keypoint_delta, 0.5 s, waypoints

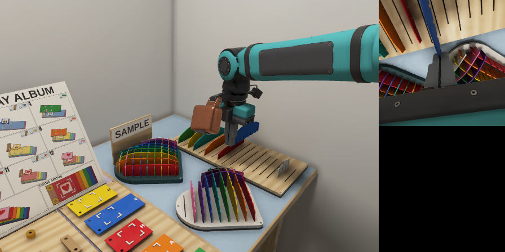R 130 390 714, 0 100 0, 73 0 -68, 1. Base. Camera 482, 1 44 90, 100 -3 0

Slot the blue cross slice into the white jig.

R399486398511500504488500500 B500500500
